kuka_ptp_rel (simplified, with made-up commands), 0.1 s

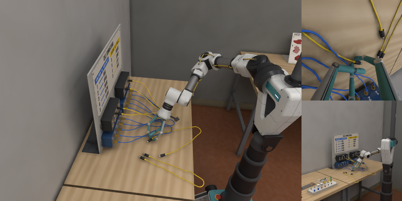R joints 50 62 -80 119 47 -49 26, 552 -189 8, 38 32 -87, 67 55 50, 35, tips 0 41 169, 13 7 199, -13 8 199. Torso joints 449. Base. Camera 662 789 1052, -7 -79 -61, -100 7 3

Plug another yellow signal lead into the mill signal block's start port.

; hold
